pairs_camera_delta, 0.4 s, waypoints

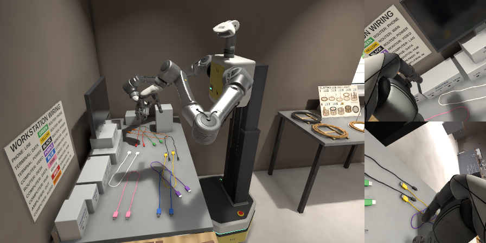R -273 -20 1380, -13 99 -3, 96 12 -25, 13, tips 15 30 134, 17 71 135, 7 47 80, -11 43 71. L -170 -53 1051, -1 91 42, 98 -8 20, 73, tips 9 10 133, 16 -112 134, 7 -47 80, -11 -44 71. Base. Camera 776, 1 -91 -42

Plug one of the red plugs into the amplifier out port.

R: position x=-2 y=+53 z=+25 rotation rx=-4.3 ry=-26.0 rz=-11.7 grip=+1 thumb thumb_x=+0 thumb_y=+0 thumb_z=+0 index index_x=+0 index_y=+1 index_z=+0 middle middle_x=+0 middle_y=+0 middle_z=+0 ring ring_x=+0 ring_y=+0 ring_z=+0 | L: position x=+0 y=+0 z=+0 rotation rx=+0.1 ry=+0.0 rz=+0.0 grip=+1 thumb thumb_x=+0 thumb_y=+0 thumb_z=+0 index index_x=+0 index_y=+0 index_z=+1 middle middle_x=+0 middle_y=+0 middle_z=+0 ring ring_x=+0 ring_y=+0 ring_z=+0 | base forward=+0 left=+0 turn_left=+0.0
